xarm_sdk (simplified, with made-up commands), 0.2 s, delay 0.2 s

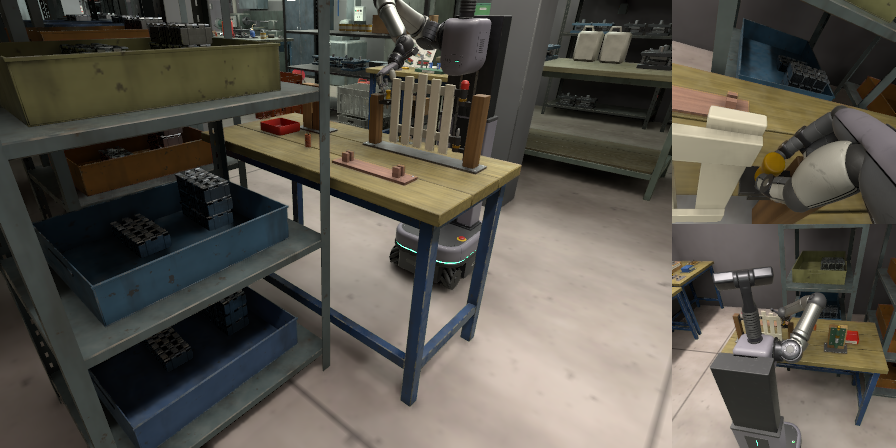R 552 -21 1008, 20 36 -91, 87 -50 -1, 6, tips 13 26 104, 13 50 105, 6 38 53, -8 36 47. Base. Camera 1838 916 1273, -65 -60 -46, -68 73 1
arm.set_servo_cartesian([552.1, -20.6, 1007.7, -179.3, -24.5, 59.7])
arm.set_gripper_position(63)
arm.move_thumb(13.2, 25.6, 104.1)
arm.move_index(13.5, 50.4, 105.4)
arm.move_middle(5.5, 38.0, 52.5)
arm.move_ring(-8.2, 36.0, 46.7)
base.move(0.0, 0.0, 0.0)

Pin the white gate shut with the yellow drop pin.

arm.set_servo_cartesian([552.0, -20.6, 1007.9, -179.3, -24.5, 59.7])
arm.set_gripper_position(125)
arm.move_thumb(13.0, 20.7, 104.2)
arm.move_index(13.3, 54.9, 105.4)
arm.move_middle(5.5, 38.0, 52.4)
arm.move_ring(-8.1, 36.0, 46.7)
